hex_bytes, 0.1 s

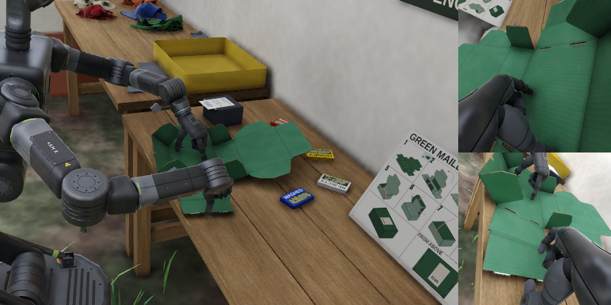R 19 817 1165, 2 99 16, 12 -16 98, 29, tips 16 16 107, 16 78 108, 6 43 74, -10 40 66, -21 39 59. L -51 837 1469, 1 100 -1, -82 1 57, 70, tips 15 12 122, 15 -101 125, 6 -43 74, -10 -40 66, -22 -39 60. Base. Camera 851, 4 49 87, 100 -9 0

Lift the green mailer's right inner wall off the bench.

7FE7F586F800800800B288008008008008008008008008008008008008008008008008008008008008006DF800800800800800800800800800800800800800800800800800800
